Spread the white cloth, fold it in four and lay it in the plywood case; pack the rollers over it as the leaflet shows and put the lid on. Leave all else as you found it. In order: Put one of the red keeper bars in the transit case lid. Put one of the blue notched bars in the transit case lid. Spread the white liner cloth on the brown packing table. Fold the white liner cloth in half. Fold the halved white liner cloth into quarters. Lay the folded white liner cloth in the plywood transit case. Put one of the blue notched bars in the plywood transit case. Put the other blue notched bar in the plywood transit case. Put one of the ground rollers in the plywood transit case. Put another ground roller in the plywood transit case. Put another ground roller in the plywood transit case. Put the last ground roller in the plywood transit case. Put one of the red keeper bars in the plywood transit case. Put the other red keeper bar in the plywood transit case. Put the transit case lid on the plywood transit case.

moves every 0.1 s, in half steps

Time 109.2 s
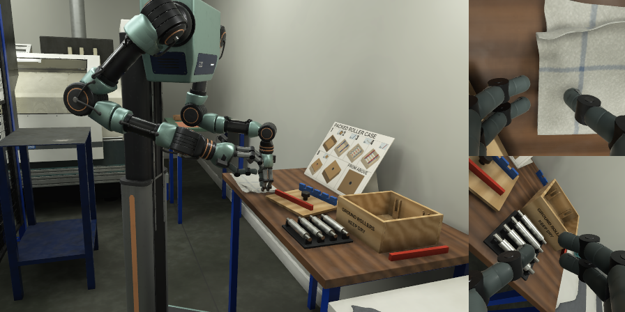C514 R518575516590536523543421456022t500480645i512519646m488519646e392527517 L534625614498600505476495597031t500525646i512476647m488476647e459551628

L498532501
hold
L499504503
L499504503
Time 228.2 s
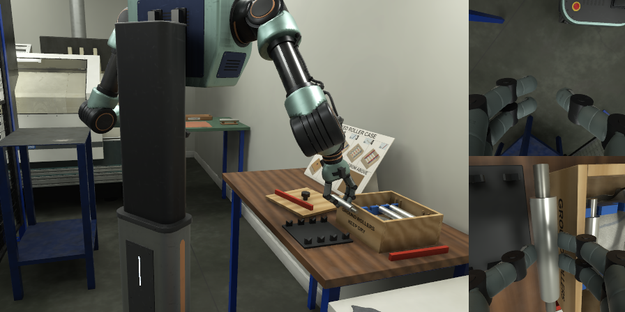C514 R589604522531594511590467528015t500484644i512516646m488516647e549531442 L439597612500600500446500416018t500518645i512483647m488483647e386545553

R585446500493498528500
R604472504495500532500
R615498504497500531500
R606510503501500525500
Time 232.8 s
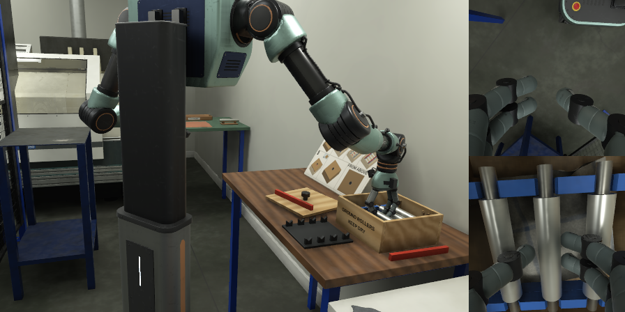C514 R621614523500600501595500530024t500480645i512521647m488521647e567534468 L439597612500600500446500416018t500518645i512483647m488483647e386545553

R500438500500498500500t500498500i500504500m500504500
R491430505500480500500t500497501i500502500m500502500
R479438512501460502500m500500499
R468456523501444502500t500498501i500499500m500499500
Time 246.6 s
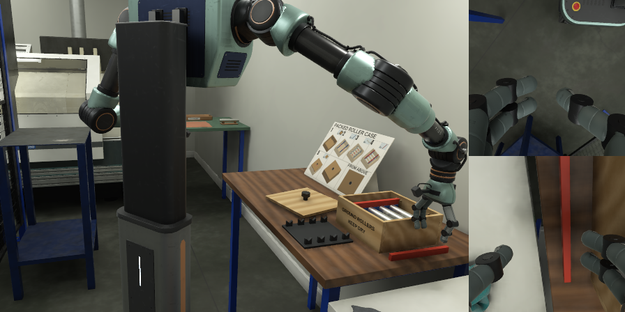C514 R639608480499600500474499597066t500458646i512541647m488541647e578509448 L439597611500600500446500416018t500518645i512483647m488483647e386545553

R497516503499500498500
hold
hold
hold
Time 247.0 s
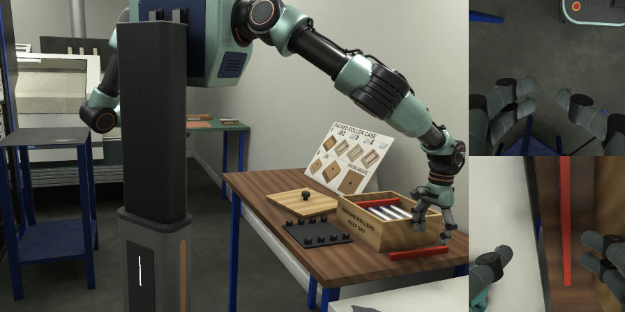C514 R640609481500600500474500597066t500458646i512541647m488541647e578512449 L439597612500600500446500416018t500518645i512483647m488483647e386545553

hold
hold
R496496500
hold
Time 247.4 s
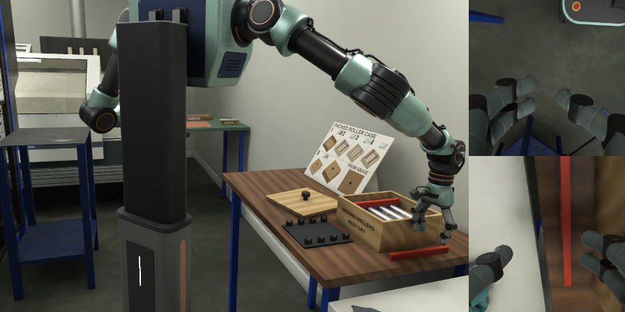C514 R639609481500600500474500597066t500458646i512541647m488541647e578512449 L439597612500600500446500416018t500518645i512483647m488483647e386545553

hold
hold
R498520501
R500542504500498500500
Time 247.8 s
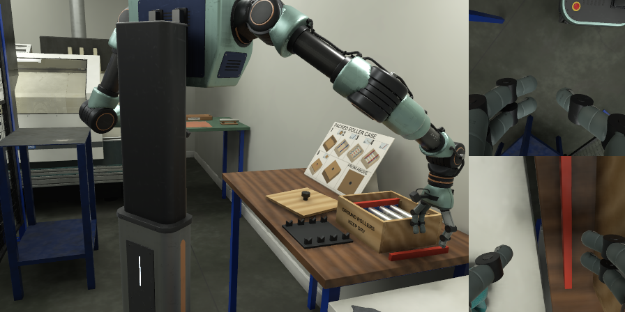C514 R639612481500600500474500597066t500458646i512541647m488541647e577513450 L439597612500600500446500416018t500518645i512483647m488483647e386545553

R498550507
R497546503
R496542501
R498538501
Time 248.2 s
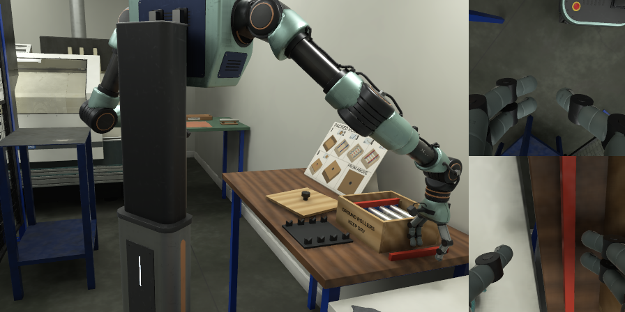C514 R639622482500600500473500596066t500458646i512541647m488541647e575523458 L439597612500600500446500416018t500518645i512483647m488483647e386545553

R497532499
R497522499
R497510499
R498502501
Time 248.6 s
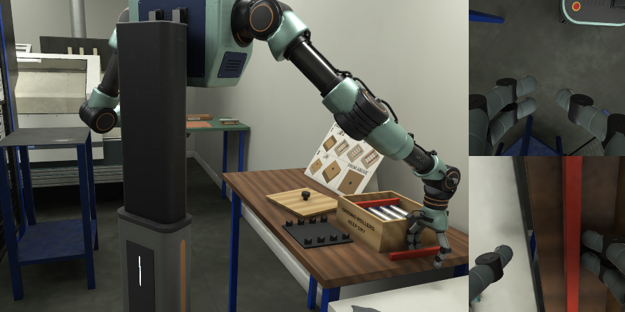C514 R639627482500600500473500596066t500458646i512541647m488541647e574526463 L439597612500600500446500416018t500518645i512483647m488483647e386545553

hold
Rt500504500i500496500m500496500
Rt500512500i500488500m500488500
Rt500512500i500488500m500488500
Rt500512500i500488500m500488500
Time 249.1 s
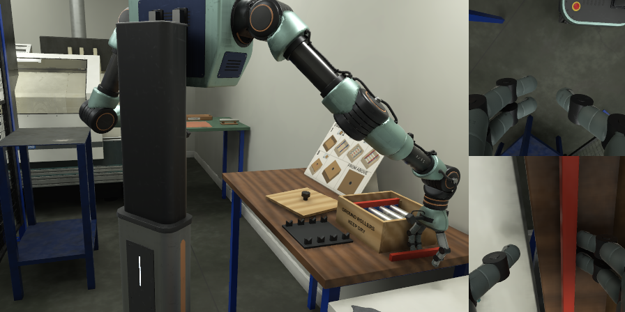C514 R639627482500600500473500596048t500467646i512532647m488532647e574526463 L439597612500600500446500416018t500518645i512483647m488483647e386545553

Rt500505500i500496500m500496500
Rt500509498i500493499m500493499
Rt500503500i500497500m500497500
Rt500504500i500495500m500495500
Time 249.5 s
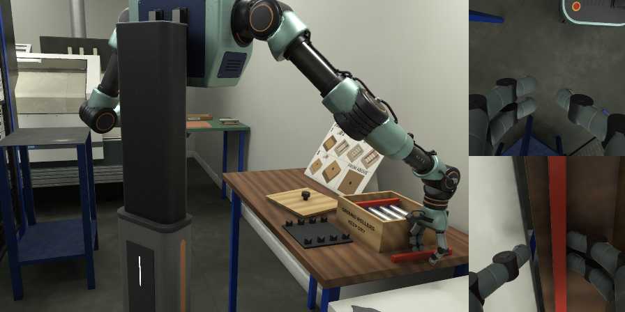C514 R639627482500600500473500596033t500476645i512525646m488525646e574526463 L439597612500600500446500416018t500518645i512483647m488483647e386545553

Rt500505499i500496499m500496499
Rt500517494i500487496m500487496
Rt500503500i500498500m500497500
Rt500507498i500493499m500493499
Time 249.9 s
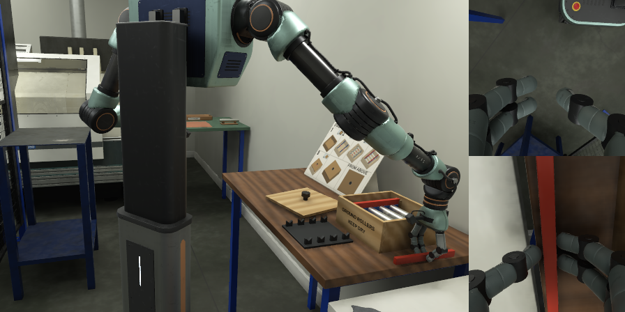C514 R639627482500600500473500596012t500487642i512516644m488516645e574526463 L439597612500600500446500416018t500518645i512483647m488483647e386545553

Rt500491503i500505502m500505502
hold
hold
R498496501t500502501i500497501m500497501
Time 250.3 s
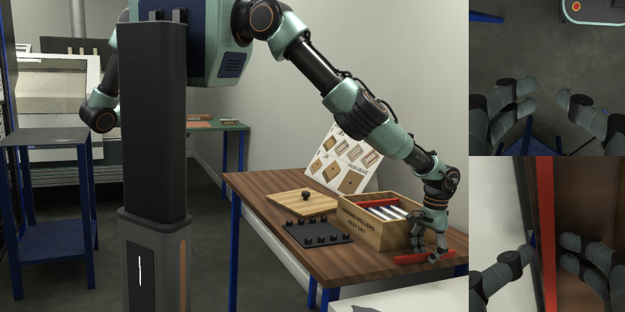C514 R639627482500600500473500596023t500480645i512520646m488520646e574526463 L439597612500600500446500416018t500518645i512483647m488483647e386545553

R497494503500502500500
Rt500504500i500495500m500495500
Rt500505500i500494500m500494500
Rt500505500i500494500m500494500
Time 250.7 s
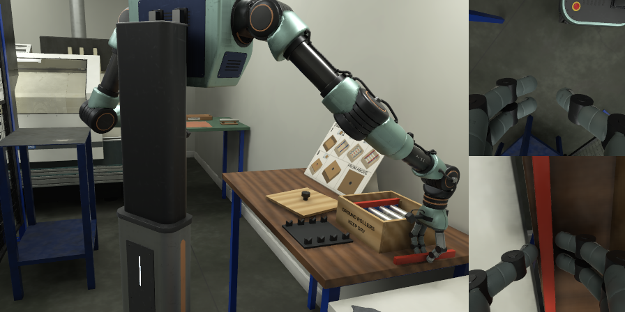C514 R639626482500600500474500597014t500484645i512515647m488515647e574526463 L439597612500600500446500416018t500518645i512483647m488483647e386545553

Rt500505500i500495500m500494500
Rt500500501i500494500m500494500
Rt500511495i500491496m500491496
R497492499t500524487i500483491m500482491
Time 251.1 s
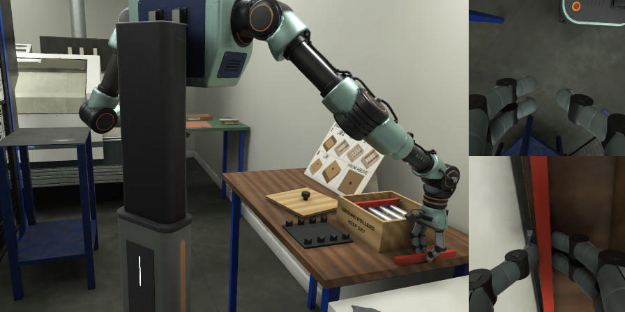C514 R639626482500600500474500597007t500486646i512510647m488510647e574526463 L439597612500600500446500416018t500518645i512483647m488483647e386545553

R499466498t500533479i500476486m500476486
R501432497t500531481
R499400496i500476487m500475487
R497382503
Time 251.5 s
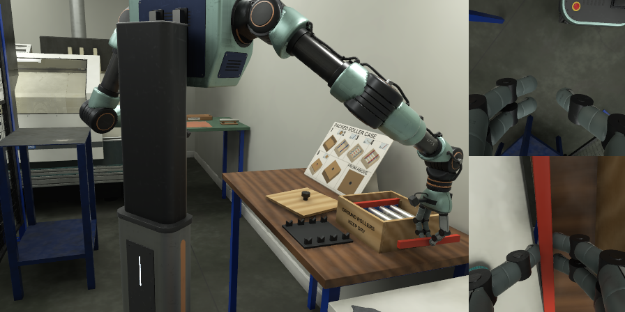C514 R640611482500600500474500597005t500488645i512510646m488510647e576517452 L439597612500600500446500416018t500518645i512483647m488483647e386545553

R496386534496502506500
R495402566492502512500
R485436596495500508500
R469472610501496502500
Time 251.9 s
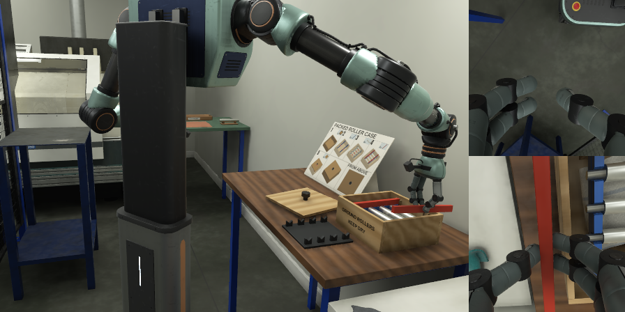C514 R637594497496600496474503597005t500488645i512510646m488510647e582508451 L439597612500600500446500416018t500518645i512483647m488483647e386545553

R461500600505494502500
R466508581504494505500
R480506544503496503500
R491500516
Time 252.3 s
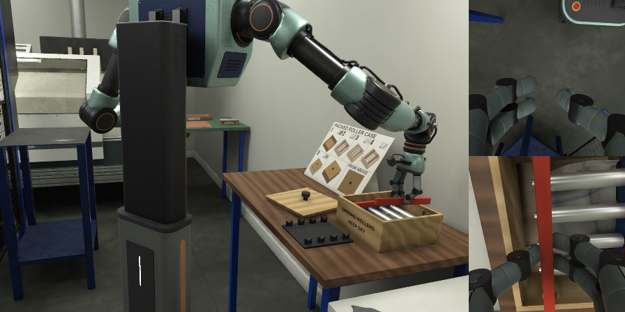C514 R632596511494600498471500596005t500488645i512510646m488510647e579519459 L439597612500600500446500416018t500518645i512483647m488483647e386545553

hold
hold
hold
R497498499
R497498499
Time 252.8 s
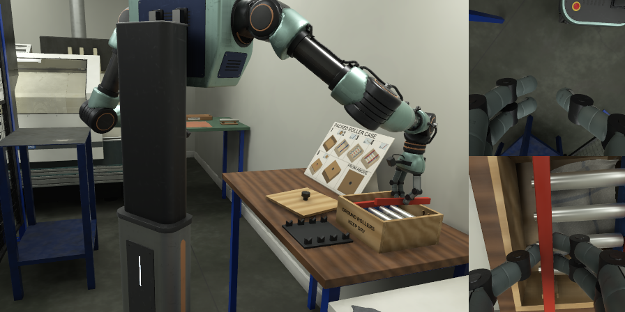C514 R632596511494600499471500596005t500488645i512510646m488510647e579519460 L439597612500600500446500416018t500518645i512483647m488483647e386545553

R497500497
hold
hold
hold
hold
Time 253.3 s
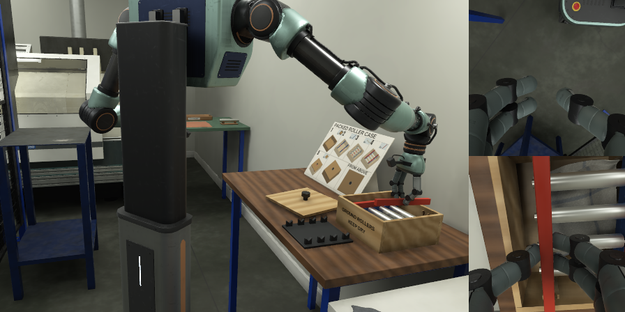C514 R632596511494600499471499596005t500488645i512510646m488510647e579519459 L439597612500600500446500416018t500518645i512483647m488483647e386545553

R493510498498496501500
R490524497
R495524498498496501500
R502516499500498500500
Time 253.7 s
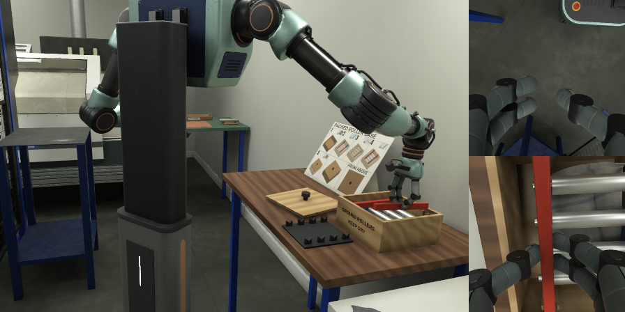C514 R631600510493600497468500595005t500488645i512510646m488510647e577522461 L439597612500600500446500416018t500518645i512483647m488483647e386545553

R503512501503500497500
R502510499504500492500
R497510499503500490500
R495514498503500490500
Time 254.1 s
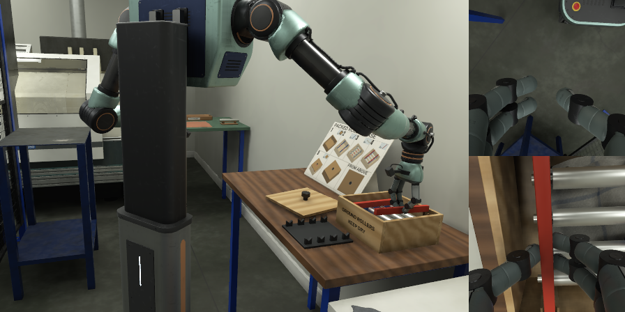C514 R632603511497600499468500595005t500488645i512510646m488510647e576523461 L439597612500600500446500416018t500518645i512483647m488483647e386545553

R495518498
R497520497
R497520499
R497518497
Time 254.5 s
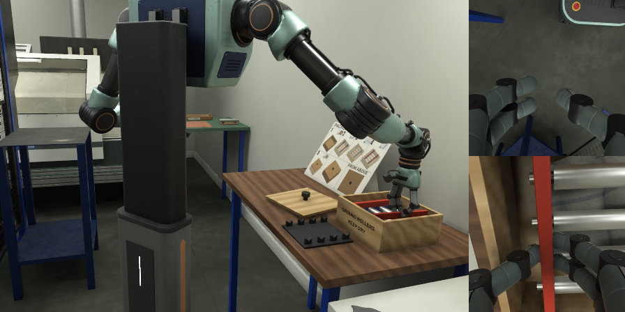C514 R632607511499600500468500595005t500488644i512510646m488510647e574525462 L439597612500600500446500416018t500518645i512483647m488483647e386545553

hold
R499500496499500498500
hold
hold
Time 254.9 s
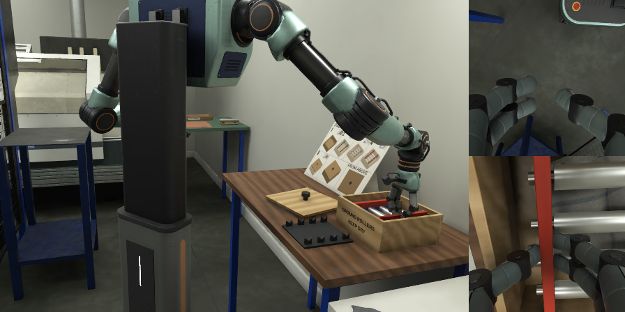C514 R632609511500600500468500595005t500488644i512511646m488510647e574526462 L439597612500600500446500416018t500518645i512483647m488483647e386545553

Rt500523487i500481491m500480490
Rt500508497i500493498m500493498
Rt500499500i500501500m500501500
Rt500498500i500502500m500502500
Rt500497499i500503499m500503499
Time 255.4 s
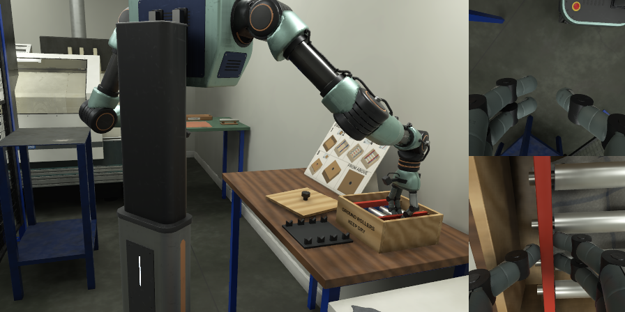C514 R632609510500600500468500595010t500486645i512513647m488513647e574526462 L439597612500600500446500416018t500518645i512483647m488483647e386545553

R497498499t500497499
Rt500498500m500502500
Rt500500501i500501500m500501500
Ri500502500m500502500
Rt500499500
Rt500499500
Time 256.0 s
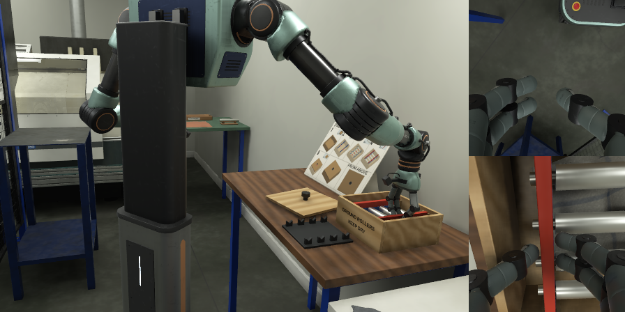C514 R632609510500600499468500595016t500483645i512517646m488517647e574526462 L439597612500600500446500416018t500518645i512483647m488483647e386545553

Rt500498500
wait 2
R497498499
R496480501500502500500t500491500i500509500m500509500
R495450504500506500500t500486500i500514500m500514500
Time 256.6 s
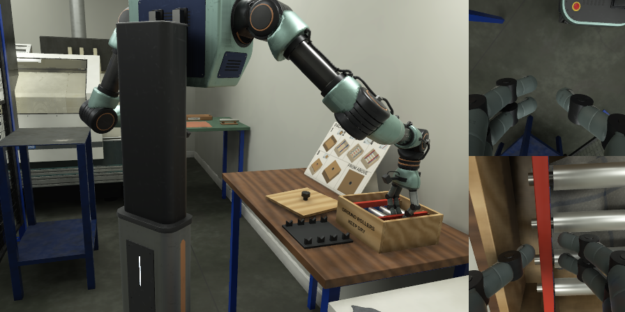C514 R632606511500600500469500595027t500477645i512521646m488521647e574525461 L439597612500600500446500416018t500518645i512483647m488483647e386545553

R478434526500518500500
R449442562500538500500
R425458590500550500500
R417470604501554502500
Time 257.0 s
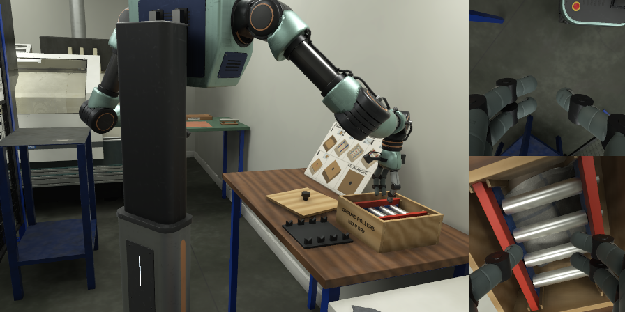C514 R621596525500600500497500600045t500468645i512530646m488530647e574525461 L439597612500600500446500416018t500518645i512483647m488483647e386545553

R419480603500554500500
R416490606500556500500
R417500604500554500500
R415508604500554500500
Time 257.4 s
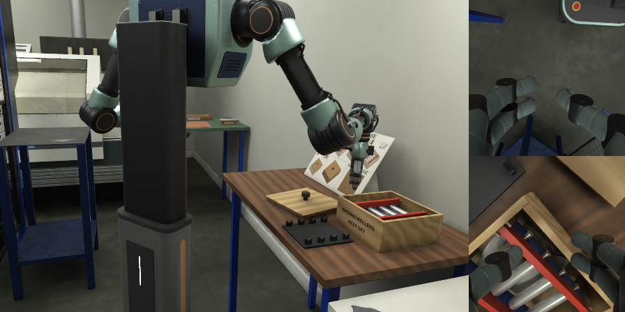C514 R604595547500600500536500593046t500468645i512531646m488531647e562540478 L439597612500600500446500416018t500518645i512483647m488483647e386545553

R416514602500552500500
R415520604500552500500
R418522601500552500500
R418524599500552500500
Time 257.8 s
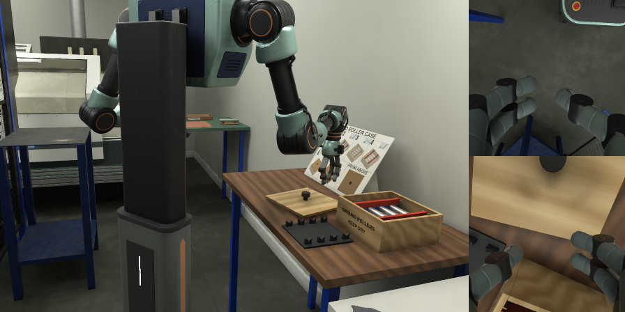C514 R586599569499600500569501572046t500468645i512531646m488531647e545549501 L439597612500600500446500416018t500518645i512483647m488483647e386545553

R424524593501548497500
R434522580501542497500
R453516556502530499500
R479506525502514499500
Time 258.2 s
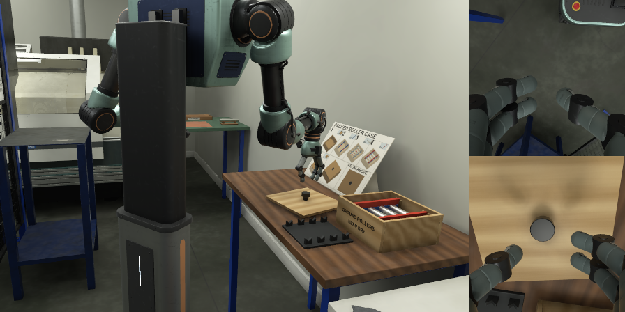C514 R574604585500600500586500552046t500468645i512531646m488531647e533548516 L439597612500600500446500416018t500518645i512483647m488483647e385545553

hold
hold
hold
hold
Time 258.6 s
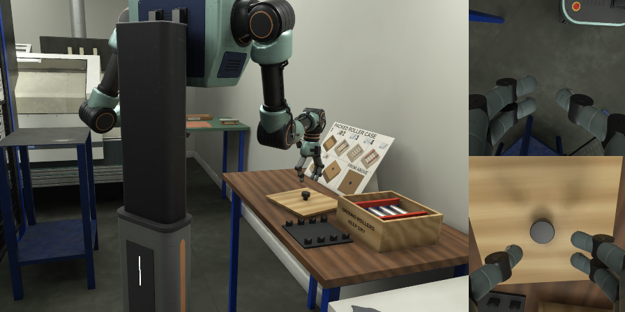C514 R574604585500600500586500551046t500468645i512531646m488531647e532548517 L439597612500600500446500416018t500518645i512483647m488483647e385545553

hold
R501498497
hold
hold
hold
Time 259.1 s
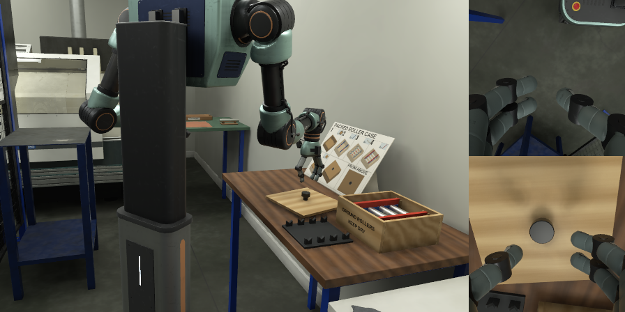C514 R574604585500600500586500551046t500468645i512531646m488531647e532548517 L439597612500600500446500416018t500518645i512483647m488483647e385545553

R488518507
R478536517
R480548514
R488552509500500500500
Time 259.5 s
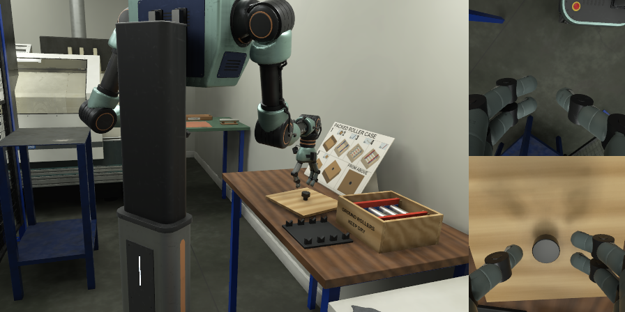C514 R571612587500600500586500551046t500468645i512531646m488531647e531547519 L439597612500600500446500416018t500518645i512483647m488483647e385545553

R494550502
R497538499
R499522496
hold
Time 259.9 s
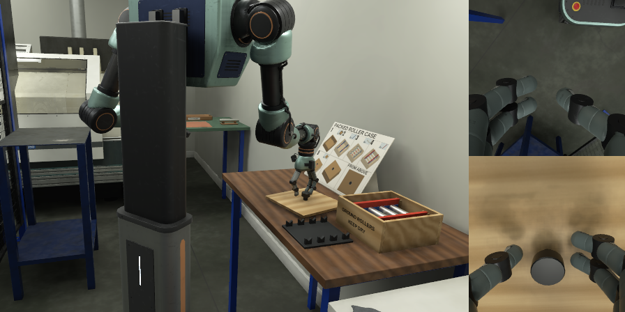C514 R571619588500600500586500551046t500468645i512531646m488531647e531547520 L439597612500600500446500416018t500518645i512483647m488483647e385545553

hold
Rt500503500i500496500m500496500
Rt500504500m500495500
Rt500504500i500496500m500495500
Rt500504500i500496500m500495500
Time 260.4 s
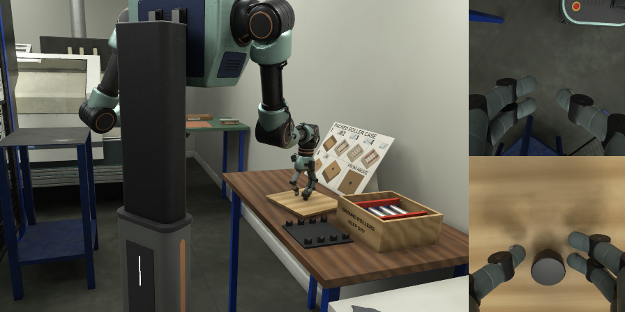C514 R570619588500600500586500551038t500471645i512527646m488526647e531547520 L439597612500600500446500416018t500518645i512483647m488483647e385545553

Rt500504500i500496500m500495500
Rt500504500i500496500m500495500
Rt500504500i500496500m500495500
Rt500504501i500496501m500499500
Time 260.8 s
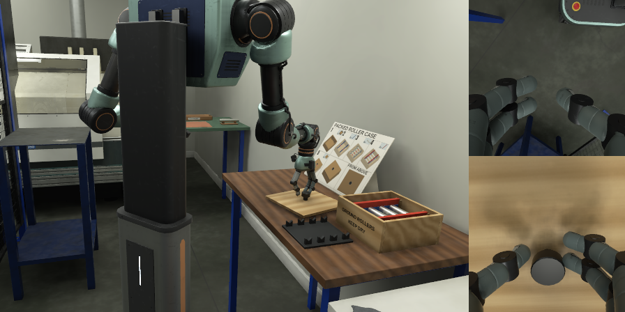C514 R571619588500600500586500551029t500476645i512523646m488522647e531547520 L439597612500600500446500416018t500518645i512483647m488483647e385545553

Rt500504501i500496501
Rt500504500i500495500m500500499
Rt500506500i500494500
Rt500506500i500494500
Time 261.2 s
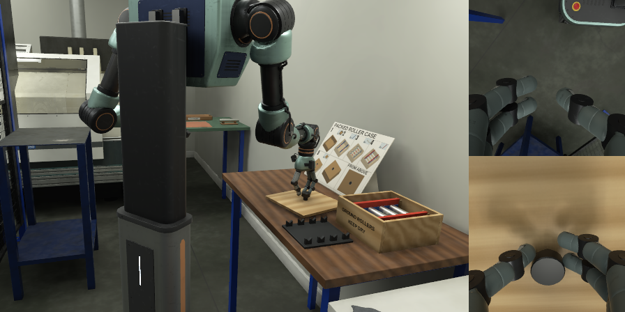C514 R571619588500600500586500551022t500481646i512517647m488523647e531547520 L439597612500600500446500416018t500518645i512483647m488483647e385545553

Rt500505500i500494500
Rt500501500i500494500m500500501
Ri500494499
Ri500494500
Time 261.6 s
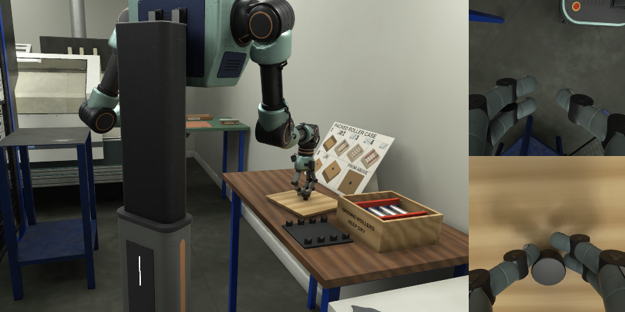C514 R570619588500600500586500551016t500484646i512510647m488524647e531547520 L439597612500600500446500416018t500518645i512483647m488483647e385545553

Ri500495500
Rt500502499i500500499m500497499
Rt500512496i500494497m500490497
Rt500517492i500490494m500486495
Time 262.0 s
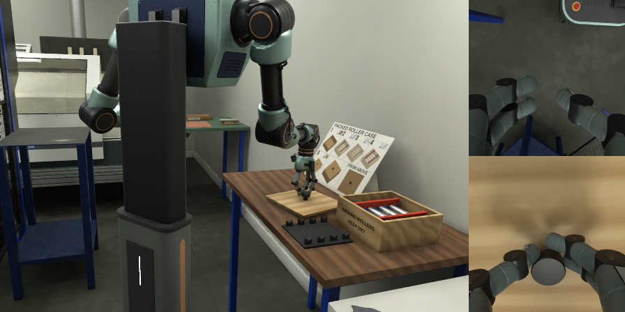C514 R570619588500600500586500551011t500486645i512506646m488522647e531547520 L439597612500600500446500416018t500518645i512483647m488483647e385545553

Rt500515493i500491496
R501498497t500513494i500493497m500486496
Rt500506497i500495498m500494498
Rt500508496i500493497m500494498
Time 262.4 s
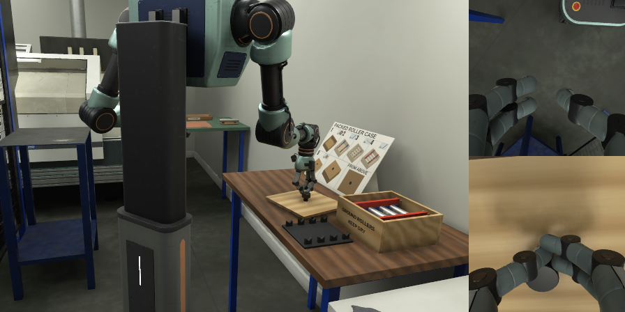C514 R571619588500600500586500551000t500496641i512502644m488511644e531547520 L439597612500600500446500416018t500518645i512483647m488483647e385545553

Rt500511495i500490496m500493498
Rt500513492i500488494m500490496
Rt500516490i500485492m500489495
Rt500517488i500483490m500488494
Rt500517488i500482489m500488494
